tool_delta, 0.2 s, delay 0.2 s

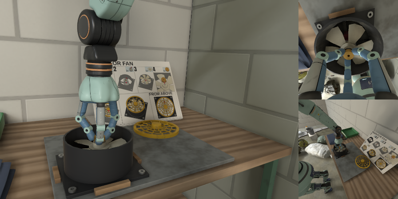R -113 204 488, 0 100 0, 98 0 -21, 20, tips 0 -17 146, 17 9 147, -16 7 147. Camera 299, 1 21 98, 100 -5 0

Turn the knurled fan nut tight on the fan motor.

R500500500500500544514t500491500i507504500m492505500
